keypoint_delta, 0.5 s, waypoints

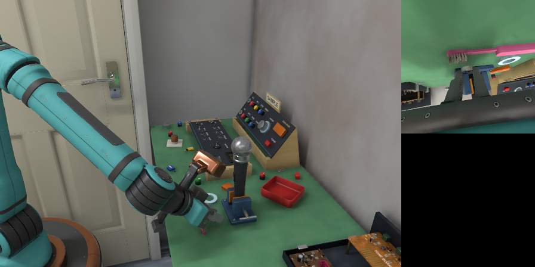R 32 541 629, 64 66 41, -54 0 84, 19. Camera 571, 0 44 90, 100 1 0

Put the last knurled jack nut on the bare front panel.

R450442662469502547483502510
